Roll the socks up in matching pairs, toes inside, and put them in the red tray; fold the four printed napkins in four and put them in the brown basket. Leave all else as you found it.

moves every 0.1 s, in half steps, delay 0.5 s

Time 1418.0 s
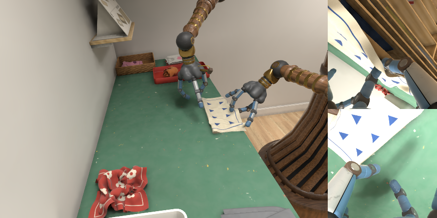C531 R525635502514599501401514492038t500480679i640500661m500537679r359500661e572525580 L573656488429570495570571506001t500510679i639500661m500490678r360500660e658591395

R540520467499500508500
R540518467499500508500
R540518467499500508500
R529512478498500506500e499506486
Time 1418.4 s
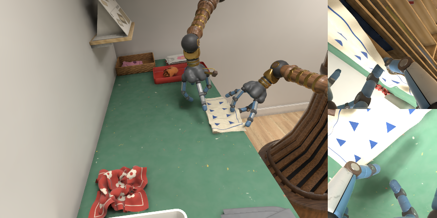C531 R531638497509600501401509492038t500480679i640500661m500537679r359500661e572526579 L573656488429570495570571506000t500511680i639500661m500491678r360500660e658591395

R513504491
hold
hold
hold
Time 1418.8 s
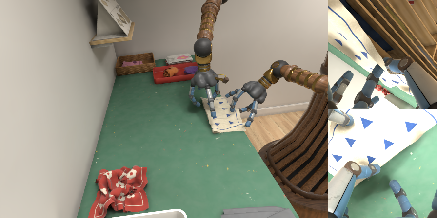C531 R539643489503600501400503492038t500480679i640500661m500537679r359500661e572529576 L573656488429570495570571506000t500511680i639500661m500491678r360500660e658591395

hold
hold
R502498502
hold
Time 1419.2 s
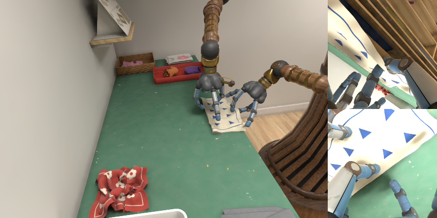C531 R542644487501600500400501492038t500480679i640500661m500537679r359500661e572528576 L573656488429570495570571506000t500511680i639500661m500491678r360500660e658591395

hold
Lt500494496m500505496
Lm500509494
hold
Lm500511493
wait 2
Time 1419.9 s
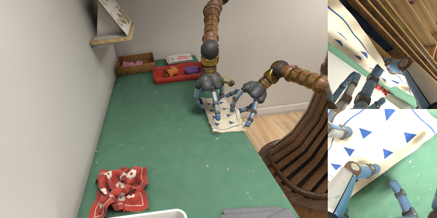C531 R542644487501600500400501492038t500480679i640500661m500537679r359500661e572528576 L573656488429570495570571506000t500511679i639500661m500491677r360500660e658591395

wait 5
L502494500498500502500
L500488500498500506500
L500486500501500508500
L500486500501500508500
L500486500499500508500
L500488500499500508500
L500492500
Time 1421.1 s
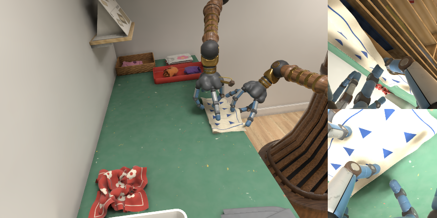C531 R541644487501600500400501492038t500480679i640500661m500537679r359500661e572528576 L573655488428569494569572505000t500511679i639500661m500492677r360500660e658591395

hold
hold
hold
hold
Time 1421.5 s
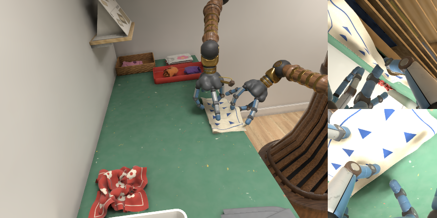C531 R541644487501600500400501492038t500480679i640500661m500537679r359500661e572528576 L572652488424565494564576505000t500511679i639500661m500492677r360500660e658591394

hold
hold
hold
hold
hold
hold
hold
hold
Lm500510493
hold
hold
Lm500511492
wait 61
Lt500494497
hold
hold
hold
hold
hold
hold
hold
hold
hold
hold
hold
R504512500500500502500
R506526498500500504500
R506532498498500506500
R504528496498500506500
R506528496498500506500
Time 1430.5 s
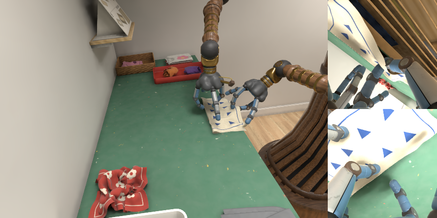C531 R541644487501600500400501492038t500480679i640500661m500537679r359500661e572528576 L572652488424564494564577505000t500511679i639500661m501493675r360500660e658591394

R506528498500500506500e503510488
R504516500500500504500e501506492
Re502504498
R502500500
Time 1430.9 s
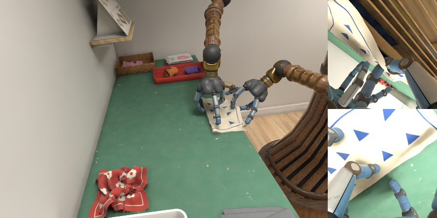C531 R542651487498600500400497492038t500480679i640500661m500537679r359500661e573532575 L572652488424564494564577505000t500511679i639500661m501493675r360500660e658591394

hold
hold
hold
Rm500493501
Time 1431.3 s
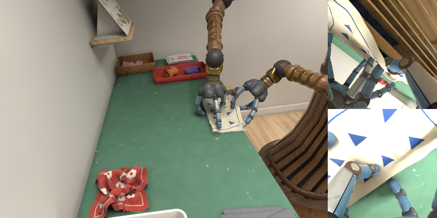C531 R543654486495600500400495492037t500481679i640500661m500537679r359500661e574534574 L572652488424564494564577505000t500511679i639500661m501493675r360500660e658590394

hold
Rm500493501
Rm500493500
Rm500493500
Rm500493500
Rm500493500
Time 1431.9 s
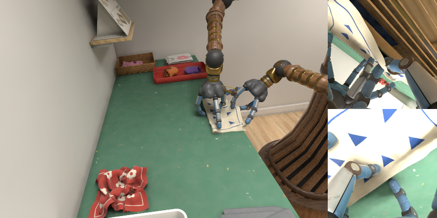C531 R543654486495600500400495492033t500481679i640500661m500533680r359500661e574534573 L572652488424564494564577505000t500511679i639500661m501493675r360500660e658590394

Rm500493500
Rm500493499
Rm500492499
Rm500491498
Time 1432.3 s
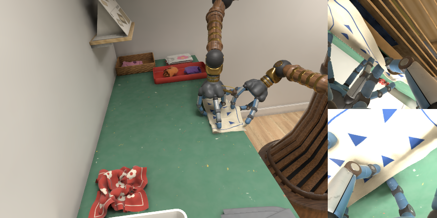C531 R543654486495600500400495492025t500481679i640500661m500525681r359500661e574534573 L572652488424564494564577505000t500511679i639500661m501493675r360500660e658590394

Rm500490497
hold
hold
hold
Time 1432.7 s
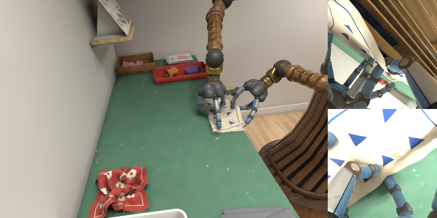C531 R543654486495600500400495492017t500481679i640500661m500517680r359500661e574534573 L572652488424564494564577505000t500511679i639500661m501493675r360500660e658590394

hold
Rt500506500
Rt500512499
hold
